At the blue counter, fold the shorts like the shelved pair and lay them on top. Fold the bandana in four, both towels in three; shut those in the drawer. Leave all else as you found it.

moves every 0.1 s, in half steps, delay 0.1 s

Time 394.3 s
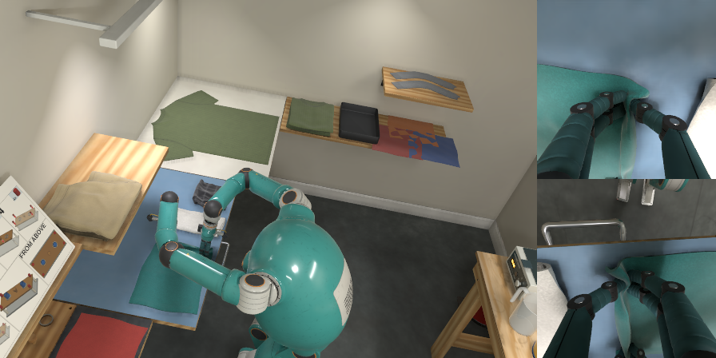C540 R483886573492599494486493401000t500491646i512509646m488507647e521841642 L439887579492599494514507599000t500510645i512493646m488493646e459824510

L500506500
hold
hold
L500508500
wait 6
R500498500502500499500 L501498497501500502500
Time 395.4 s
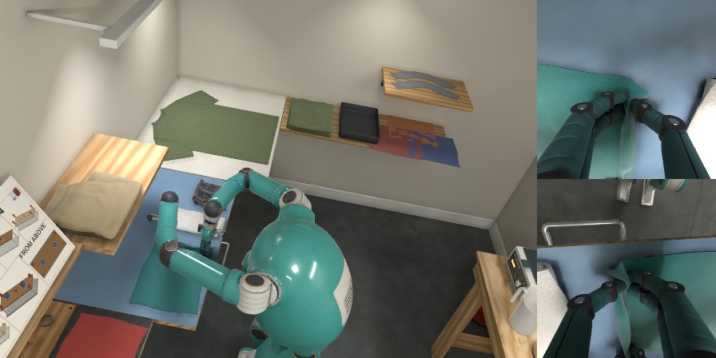C540 R483886573492599494486493401000t500491646i512509646m488507647e521841642 L439887579492599494514508599000t500510646i512494646m488493646e459824510

R501488497504500501500 L500490494504502505500
R501478491505502502500 L498478490505502509500
R499468485506502504500 L497466486508500510500
R497466480510500505500e463466479 L498464482512500510500
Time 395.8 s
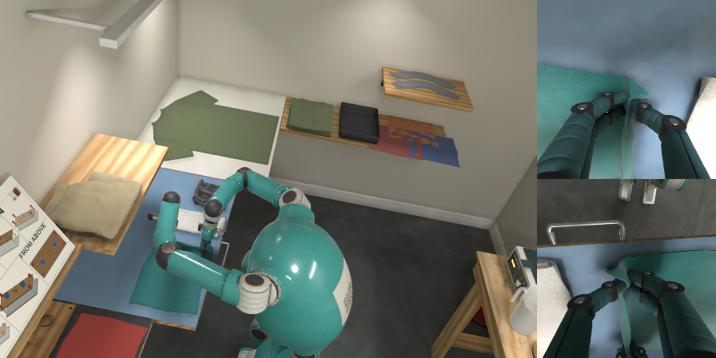C540 R483883572490599497485495401000t500491646i512508646m488507647e519839641 L439883578487599497515505599000t500510646i512494646m488493646e457822507

R497470474512500504500e454452472 L496470476514500510500
R496472472514500503500e452448468 L495474470513500508500
R495474470514498503500e453446464 L495474468513500508500
R495478468514498503500e455446457 L495478468513500506500
